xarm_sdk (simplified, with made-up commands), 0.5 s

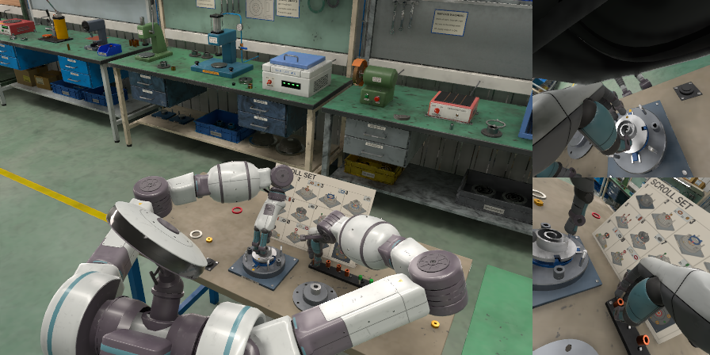R 735 -265 43, 0 0 -100, 92 38 0, 21, tips 22 37 154, 34 79 155, 9 79 155. L 680 -84 105, 0 2 -100, 100 -1 0, 47, tips 21 -24 153, 34 -92 155, 9 -92 155. Base. Camera -525 -457 1104, 83 25 -50, 29 -96 0
right.set_servo_cartesian([735.0, -264.5, 43.1, -180.0, -0.1, 112.6])
right.set_gripper_position(151)
right.move_thumb(21.7, 37.3, 153.5)
right.move_index(33.6, 78.7, 154.9)
right.move_middle(8.9, 79.0, 154.7)
left.set_servo_cartesian([680.0, -84.2, 104.7, 179.9, -1.1, 89.4])
left.set_gripper_position(339)
left.move_thumb(21.4, -23.8, 153.2)
left.move_index(34.0, -91.8, 154.7)
left.move_middle(8.6, -91.6, 154.7)
base.move(0.0, 0.0, 0.0)

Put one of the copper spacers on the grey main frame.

right.set_servo_cartesian([735.1, -264.5, 43.1, -180.0, -0.1, 112.6])
right.set_gripper_position(150)
right.move_thumb(21.5, 37.5, 153.5)
right.move_index(33.7, 78.7, 154.9)
right.move_middle(8.9, 79.4, 154.7)
left.set_servo_cartesian([681.6, -73.3, 127.0, 179.9, -1.0, 92.0])
left.set_gripper_position(250)
left.move_thumb(21.6, -29.8, 153.2)
left.move_index(34.0, -84.9, 154.7)
left.move_middle(8.6, -84.7, 154.7)
base.move(0.0, -0.1, 0.0)
